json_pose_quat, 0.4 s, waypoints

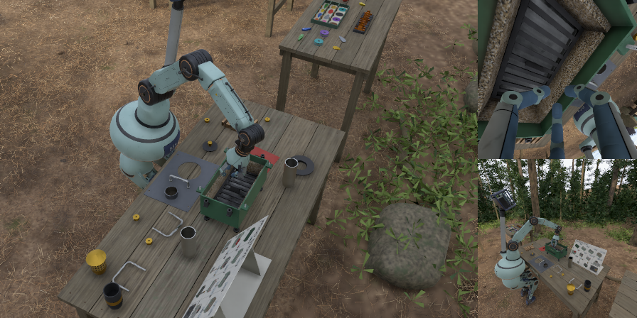R 431 -209 187, -33 0 -94, -94 -2 33, 27, tips 0 -21 146, 19 11 147, -19 11 147. Base. Camera 952 -1382 1575, -27 65 -71, 90 42 5
{"arm": {"position": [0.431, -0.209, 0.187], "rotation": [0.116, 0.705, -0.690, -0.120], "gripper": 0.027, "thumb": [0.000, -0.021, 0.146], "index": [0.019, 0.011, 0.147], "middle": [-0.019, 0.011, 0.147]}, "base": [0.000, 0.000, 0.000]}

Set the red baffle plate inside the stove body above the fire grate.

{"arm": {"position": [0.432, -0.195, 0.220], "rotation": [0.104, 0.740, -0.654, -0.116], "gripper": 0.038, "thumb": [0.000, -0.027, 0.146], "index": [0.023, 0.014, 0.147], "middle": [-0.023, 0.014, 0.147]}}
